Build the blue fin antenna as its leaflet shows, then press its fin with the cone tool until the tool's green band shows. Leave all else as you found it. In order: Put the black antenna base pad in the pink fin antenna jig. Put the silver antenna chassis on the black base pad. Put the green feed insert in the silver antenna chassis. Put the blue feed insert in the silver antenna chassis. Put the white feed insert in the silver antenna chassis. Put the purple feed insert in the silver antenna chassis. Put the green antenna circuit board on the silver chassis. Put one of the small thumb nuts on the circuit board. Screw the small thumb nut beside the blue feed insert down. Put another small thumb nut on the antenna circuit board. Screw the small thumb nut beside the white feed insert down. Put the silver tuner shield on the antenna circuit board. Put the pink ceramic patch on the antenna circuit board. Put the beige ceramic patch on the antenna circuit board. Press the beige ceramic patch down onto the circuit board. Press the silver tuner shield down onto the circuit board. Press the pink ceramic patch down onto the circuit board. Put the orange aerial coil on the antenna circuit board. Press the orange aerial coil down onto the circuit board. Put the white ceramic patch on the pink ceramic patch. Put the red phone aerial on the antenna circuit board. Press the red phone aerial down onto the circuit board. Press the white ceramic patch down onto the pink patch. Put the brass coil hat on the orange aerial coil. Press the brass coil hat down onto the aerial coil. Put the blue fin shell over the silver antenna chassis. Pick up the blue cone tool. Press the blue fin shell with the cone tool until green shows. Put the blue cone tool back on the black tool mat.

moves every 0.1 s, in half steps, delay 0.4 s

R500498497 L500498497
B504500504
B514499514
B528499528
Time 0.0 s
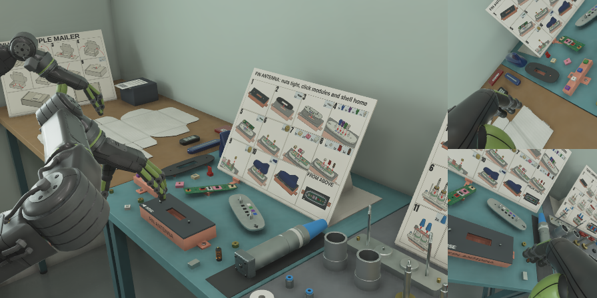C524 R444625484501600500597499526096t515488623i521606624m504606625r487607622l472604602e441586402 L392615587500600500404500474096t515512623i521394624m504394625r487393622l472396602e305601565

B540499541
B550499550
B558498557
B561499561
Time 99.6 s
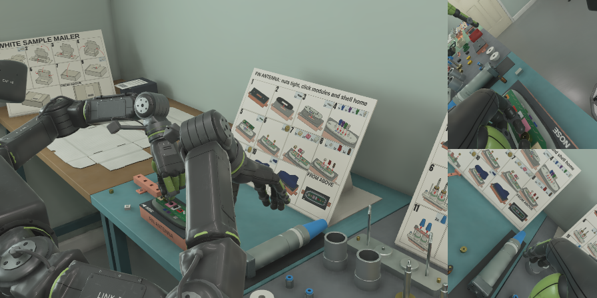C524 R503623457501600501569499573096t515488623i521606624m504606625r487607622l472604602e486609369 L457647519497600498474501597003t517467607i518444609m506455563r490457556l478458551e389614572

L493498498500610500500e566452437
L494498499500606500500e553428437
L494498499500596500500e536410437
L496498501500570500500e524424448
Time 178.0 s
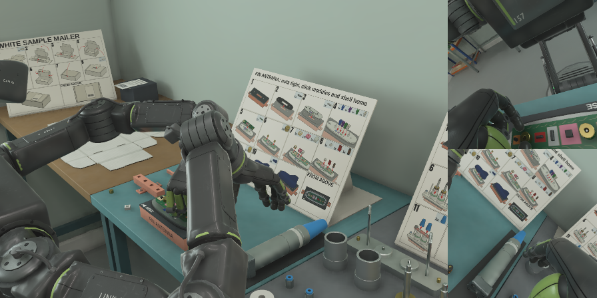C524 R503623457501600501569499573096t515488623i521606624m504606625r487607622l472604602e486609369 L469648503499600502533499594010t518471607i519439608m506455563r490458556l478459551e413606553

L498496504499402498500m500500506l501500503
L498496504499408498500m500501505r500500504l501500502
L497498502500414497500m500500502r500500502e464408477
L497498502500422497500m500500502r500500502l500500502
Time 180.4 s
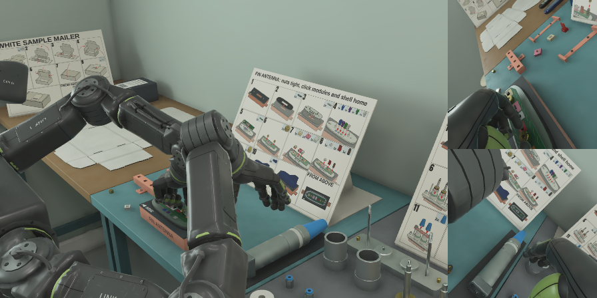C524 R503623457501600501569499573096t515488623i521606624m504606625r487607622l472604602e486609369 L467648504499600502566502425009t517470606i518436608m506456574r490460566l478461560e423586524

Lt500495500i500505500
hold
Li501506500
Lt500502500i501506500
Li500501499
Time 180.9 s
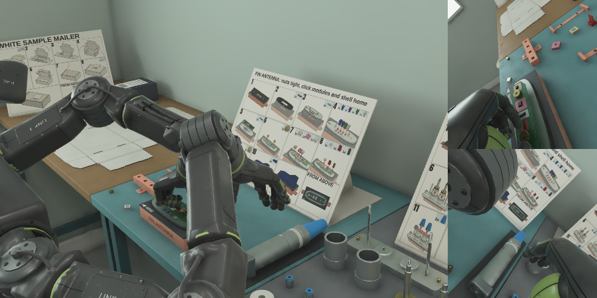C524 R503623457501600501569499573096t515488623i521606624m504606625r487607622l472604602e486609369 L467648504499600501571502430008t517470606i518436608m506456574r490460566l478461560e424587523

Lt500499499i500503498m500500499r500500499l500500499
L497500500500504500500t501497498i501503497m500500497r500500497l500500498
L497498502498530501500t501496498i501504498l501500497e498502511
L497498502498562501500m500500497r500500497e492502526
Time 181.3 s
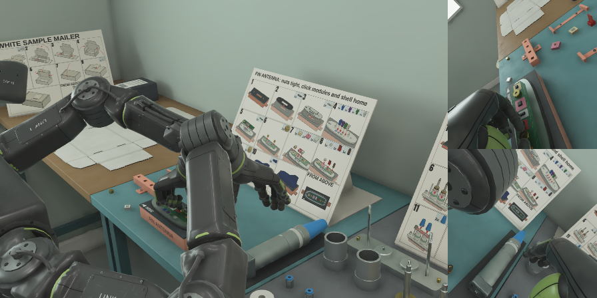C524 R503623457501600501569499573096t515488623i521606624m504606625r487607622l472604602e486609369 L467648504499600501571502430003t517467607i518442609m506456574r490460566l478461560e424587523

L498500504497584500500m500500497r500500497l501500498e488506541
L500498503497598500500t499496499i500505498m500500497l500499498e482506550
L500498503500602500500t499496498i501506497m500500497r500499498
L500498503500604500500t499495498i501507497m500500497r500499498l500499498e461478548
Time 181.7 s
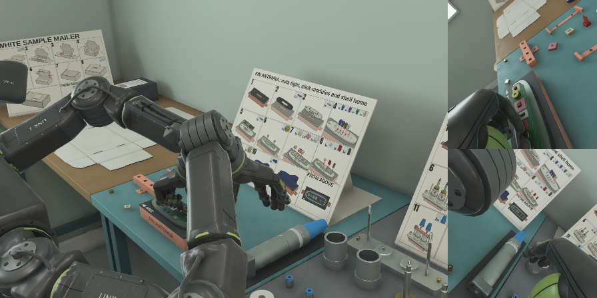C524 R503623457501600501569499573096t515488623i521606624m504606625r487607622l472604602e486609369 L467648504498600501560502420003t518467606i519442608m506456572r490460564l479461557e423587526

L501500502498604501500t500494497i502508496m500500497r500499498l500500498
L500498500498604501500t500493497m500500497r500499497l500499498
L502498499498604501500i502509495l500499498
L500498497498604501500m500499498r499499498l500499498
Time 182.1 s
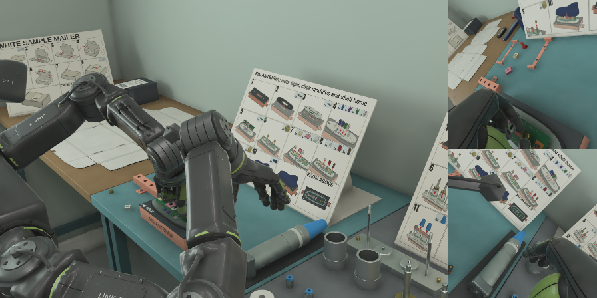C524 R503623457501600501569499573096t515488623i521606624m504606625r487607622l472604602e486609369 L467648505499600501492501400002t518466606i518442608m506456568r490459561l479460555e417585537

L500498497498602501500
L500498497498602501500t501493496m500499498r499499498l500500499
L501498494497600500500e450544556
L499498496497596500500
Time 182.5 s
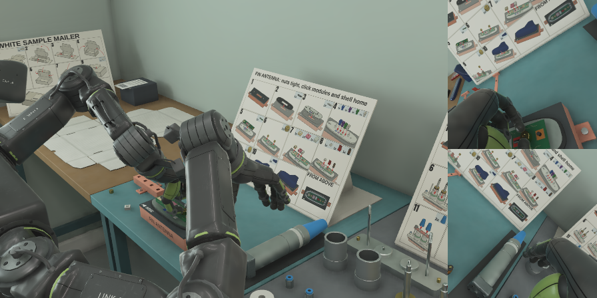C524 R503623457501600501569499573096t515488623i521606624m504606625r487607622l472604602e486609369 L468648505499600501424500435002t517466607i519442608m506456565r490458558l478459553e405588553

L499498496497592500500
L498498494498590501500
L498498494500588500500
L498498494500588500500e526570498
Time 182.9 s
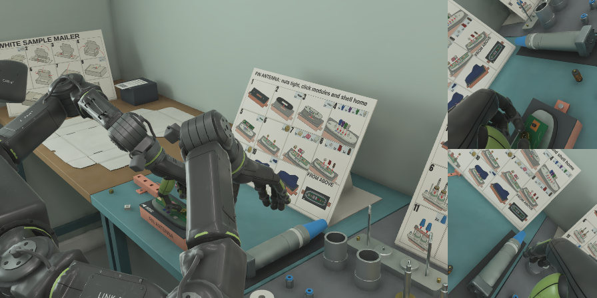C524 R503623457501600501569499573096t515488623i521606624m504606625r487607622l472604602e486609369 L469648505498600501400498504003t517466607i519442608m506455563r489457556l478459551e395597565

L498498494498592501500
L496498495497598502500
L496498495498602501500
L495498494498604501500e567516446
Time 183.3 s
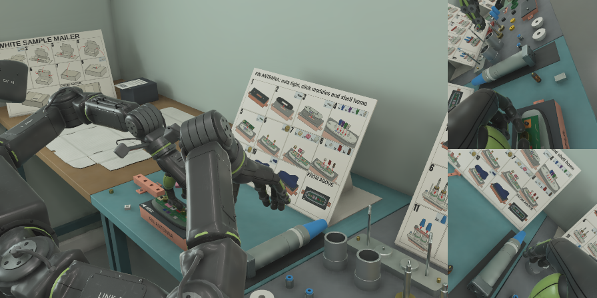C524 R503623457501600501569499573096t515488623i521606624m504606625r487607622l472604602e486609369 L469648504499600502424498564003t517467607i519443608m506455563r489457556l478459551e396609568

L494498495500606503500e567494436
Re500498500 L494498495500606503500e570486427
L492498496500604503500e565476423
L493498498500596503500e550458426
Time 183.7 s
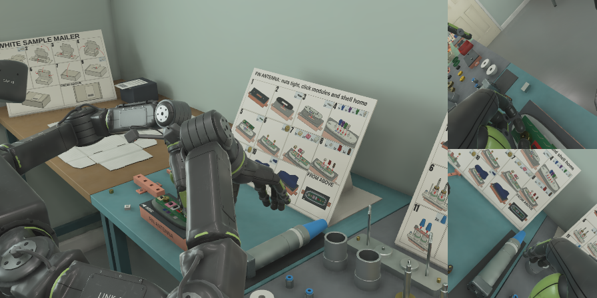C524 R503623457501600501569499573096t515488623i521606624m504606625r487607622l472604602e486609369 L469648504500600501486499599003t518467607i519443608m506455563r489457556l478459551e407617560

L492498499501582502500e537454436
L494498499501548502500
hold
hold
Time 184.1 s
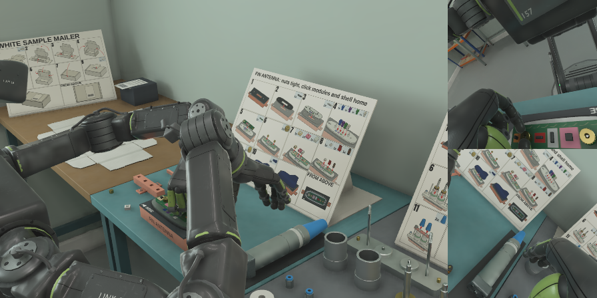C524 R503623457501600501569499573096t515488623i521606624m504606625r487607622l472604602e486609369 L469648503500600500558500581003t518467607i519443608m506455563r489457556l478459551e420612545

hold
L496498501503500500500t500494498i500506497
L496498501503494500500t500498499i500502499e498490501
L497498500502468499500t500501500i500499500e485492523
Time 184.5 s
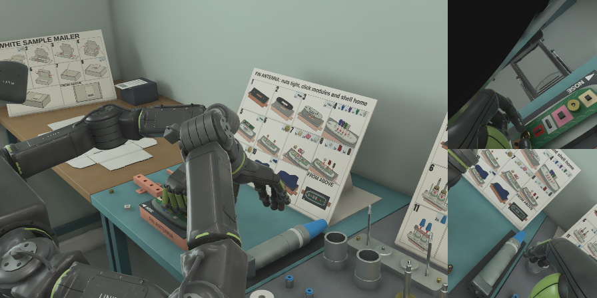C524 R503623457501600501569499573096t515488623i521606624m504606625r487607622l472604602e486609369 L468648503499600500579501561003t518467607i519443608m506455563r489457556l478459551e423609540

L497500500502438499500t501504501i501496500
L498500501500416500500t500505500i500495500e454498563
L500498503500402500500
L498496504500396497500e427482573
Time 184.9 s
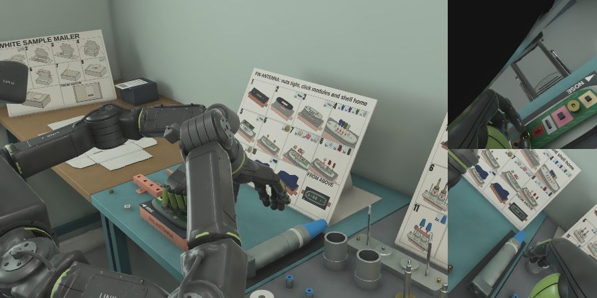C524 R503623457501600501569499573096t515488623i521606624m504606625r487607622l472604602e486609369 L468648503499600501576500565003t518467607i519443608m506455563r489457556l478459551e421607542

L498496504500394497500t500498500i499498500m500501505r500501504l500501503
L500496503500394497500m500502507e426464551
L500498503500396497500m500501508r501503504l501503504e429442535
L498498504499402498500t500499499m500500506r500501505l501501505
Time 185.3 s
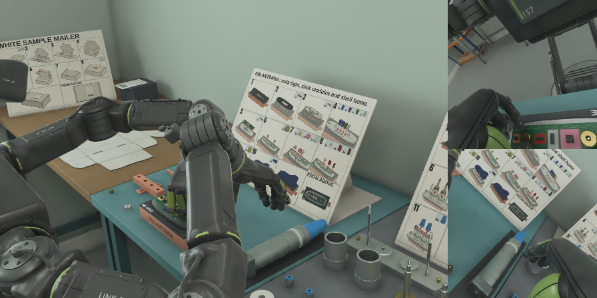C524 R503623457501600501569499573096t515488623i521606624m504606625r487607622l472604602e486609369 L469648503498600502523499597010t518472607i519438608m506455563r489457556l478459551e409606557

L498498504499408498500m500500505r500501505
L498498504500416497500m500500503r500499503e465408476
L495498504500422497500r500500502l500500502
L495498504502426499500
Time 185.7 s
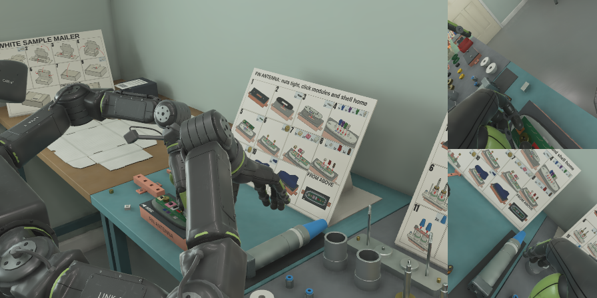C524 R503623457501600501569499573096t515488623i521606624m504606625r487607622l472604602e486609369 L469648503498600502449497586008t518470607i518437608m506457570r490459560l478461555e395595564

L497498502502426499500e496406424
L497498502502424499500r500500501
L494498502500422500500e515448432
L495498504500412500500e533490461
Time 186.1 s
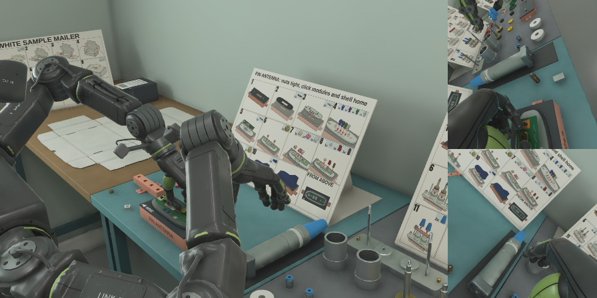C524 R503623457501600501569499573096t515488623i521606624m504606625r487607622l472604602e486609369 L469648504499600501409498541008t518469606i518437608m506457574r490459565l478461559e389575556

L497498502500402497500e553518474
L498500501502396499500
L497498500502394499500
L495496496502394499500e561508428
